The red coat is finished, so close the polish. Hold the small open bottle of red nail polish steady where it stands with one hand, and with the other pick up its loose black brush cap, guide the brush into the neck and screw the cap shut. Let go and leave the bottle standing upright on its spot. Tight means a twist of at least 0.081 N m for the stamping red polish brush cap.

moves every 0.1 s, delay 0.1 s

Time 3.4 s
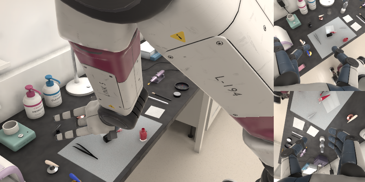C533 R485616453503600507400504499059t500457645i523533647m500533647r477533647e558534464 L478607376468568566594512533060t500544645i523398629m500466647r477398629e499499294

R487516469500521501500t500501500i500498500m500498500r500498500 L522519505511518505500t500498500m500505499
R488517468500520501500t500504499i500496499m500496499r500496499 L522518505511518502500t500496499i500502502m500510498r500502502
R489516467500519502500t500501500i500499500m500499500r500499500 L520518505511518500500t500499500i500500499m500501500r500500499
R491517466500519502500t500505499i500499500m500499500r500499500e486511480 L519520504510517499500t500495500i500501500m500503500r500501500
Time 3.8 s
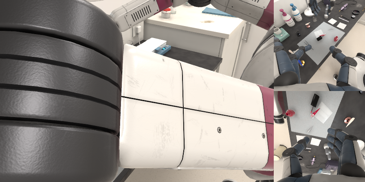C533 R479624439504600506405502530050t500463645i523530646m500530646r477530646e550537453 L488615379484554583599514509048t500538645i523398630m500472646r477398630e487522279

R492520466500518501500t500503500i500501501m500501501r500501501e487514480 L519521505510517498500t500497500i500498498m500494501r500498498
R494519471500516501500i500499500m500499500r500499500e489514482 L516520506509514498500e502567470
R496516477499512501500t500505499i500498499m500498499r500498499e492512489 L510518503507510499500t500499500i500496496r500496496e505551481
R497512483499509501500t500502500i500501500m500501500r500501500e495510491 L508516503505508499500i500496496r500496496e505539489
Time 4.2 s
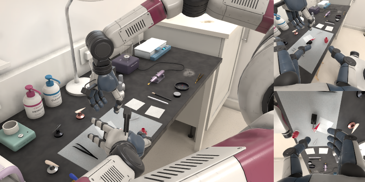C533 R476631425504600506415500553047t500466645i523530647m500530647r477530647e544542445 L495622382504541591599513489049t500535645i523400631m500468646r477400631e485550265

R498513484499508501500e495510490 L506516503505507499500e498525500
R497516483500508501500e494510489 L507520505505507498500i500498498r500498498e489511516
R498522483500509500500i500501500m500501500r500501500 L509527509505507499500
R498522487500507500500 L507527511504505499500
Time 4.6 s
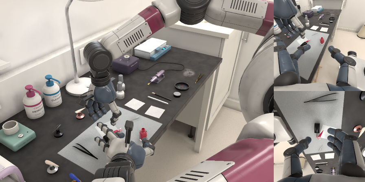C533 R475638418504600505423500564046t500467645i523531647m500531647r477531647e542547440 L499630384515534593597513480050t500535645i523401632m500467646r477401632e484562265

R499517493 L504521508
R500510498 L502512504i500497498r500497498
R501505500
Li500496496r500496496
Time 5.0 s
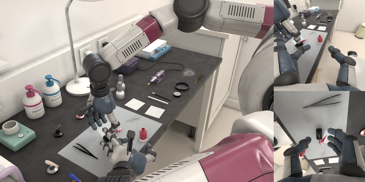C533 R475644415504600504426500567046t500467645i523531647m500531647r477531647e540552436 L501637387518531593597513477050t500535645i523401632m500467646r477401632e479566274

hold
hold
hold
hold
L500501500
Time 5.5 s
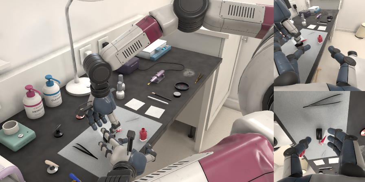C533 R475645415504600504426500567046t500467645i523531647m500531647r477531647e540552437 L500637387518531593597513478050t500535645i523398629m500467646r477398629e479566274

hold
hold
hold
R500503500
R500508500t500503500i500497500m500497500r500497500
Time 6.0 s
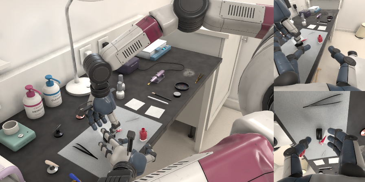C533 R475645415504600504426500567046t500467645i523531647m500531647r477531647e540552437 L500638387518531593597513478050t500535645i523398629m500467646r477398629e479566274

R500513500i500498500m500498500r500498500
R499517500499500501500i500497500m500497500r500497500
R500517500t500505500i500495500m500495500r500495500
R500515500t500505500i500495500m500495500r500495500
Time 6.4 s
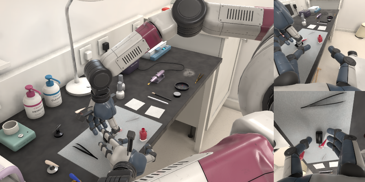C533 R475651415503600503426500567041t500470645i523529647m500529647r477529647e540556436 L500638387518531593597513478050t500535645i523398629m500467646r477398629e479566274

R500511500t500502500i500499500m500499500r500499500
R500507500t500506499i500497500m500497500r500497500
Rt500501500i500499500m500499500r500499500
Rt500504499i500497499m500497499r500497499
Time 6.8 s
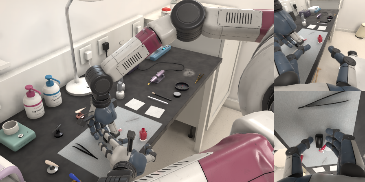C533 R475655415503600503426500567033t500474645i523525647m500525647r477525647e539559435 L500638387518531593597513478050t500535645i523398629m500467646r477398629e479566274

Rt500501500i500499500m500499500r500499500
Rt500504499i500498499m500498499r500498499
Rt500506501i500494501m500494501r500494501
Rt500503501i500491501m500491501r500491501
Rt500503501i500496501m500496501r500496501
Rt500504500i500494500m500494500r500494500
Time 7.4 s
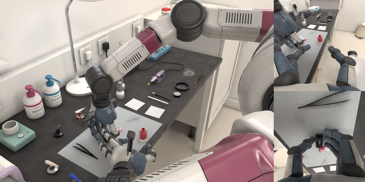C533 R475655415503600503426500567023t500479645i523520647m500520647r477520647e539559435 L500638387518531593597513478050t500535645i523398629m500467646r477398629e479566274

Rt500502499i500499499m500498499r500499499
Rt500505498i500497499m500496499r500497499
Rt500508497i500497498m500495498r500496498
hold
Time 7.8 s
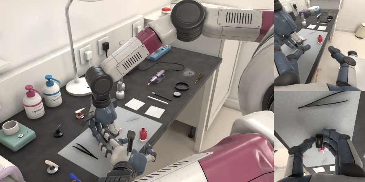C533 R475655415503600503426500567020t500480645i523515646m500518647r477517647e539559435 L500638387518531593597513478050t500535645i523398629m500467646r477398629e479566274

Rt500508497i500497499m500494498
Rm500493498r500496499
hold
Rt500507498
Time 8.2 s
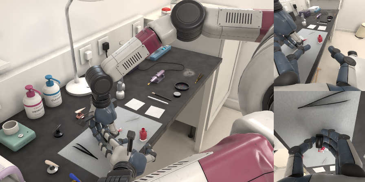C533 R475655415503600503426500567019t500482644i523512645m500518647r477516646e539559435 L500638387518531593597513478050t500535645i523398629m500467646r477398629e479566274

hold
R500498500t500508497i500499500m500492497r500495498
R502490500t500510497m500491497r500494498
R504480501500500502500i500498500e505482512
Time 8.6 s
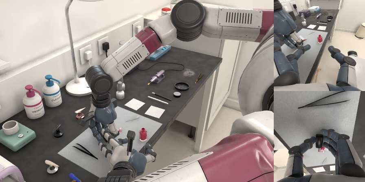C533 R475654415503600503426500567019t500482644i523512645m500518647r477516646e539559435 L500638387518531593597513478050t500535645i523398629m500467646r477398629e479566274

R506475502497502510500e512466526
R509474502494505518500e519453534
R513476502492506521500e524450532
R513479501491505521500e523454521
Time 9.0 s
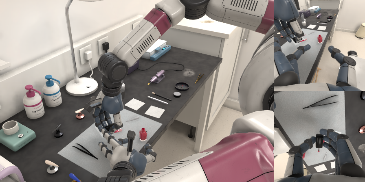C533 R477644416484599499430490571018t500482644i523510645m500518647r477516646e544545445 L500638387518531593597513478050t500535645i523398629m500467646r477398629e479566275

R511485501492504517500e517463508
R508491501493503512500e509473496 L500500500
R507494501495503509500e506475488
R508495501496502508500e507486500
